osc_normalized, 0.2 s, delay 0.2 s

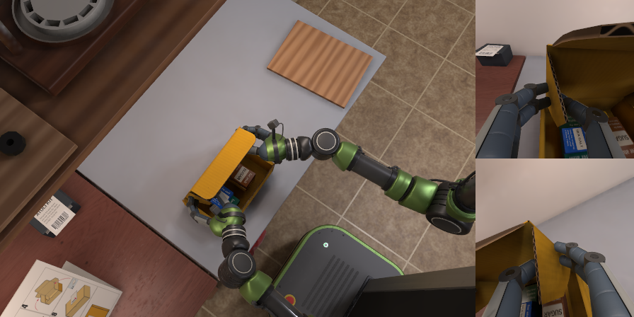R 573 -104 909, 91 12 -40, -4 -93 -37, 0, tips 0 -7 142, 12 7 146, -12 13 145. L 560 99 903, 91 -11 -40, -12 -99 0, 0, tips 0 3 142, 12 -16 146, -12 -11 144. Base. Camera 330 244 1994, 18 -26 -95, -81 -59 0

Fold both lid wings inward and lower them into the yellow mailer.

[-0.053, -0.007, -0.039, -0.028, -0.204, 0.002, 1.00, 0.000, 0.000, 0.000, 0.000, 0.000, 0.000, 0.000, 0.000, 0.000, -0.049, 0.003, -0.048, -0.006, -0.190, -0.014, 1.00, 0.000, 0.000, 0.000, 0.000, 0.000, 0.000, 0.000, 0.000, 0.000, 0.000, 0.000, 0.000]
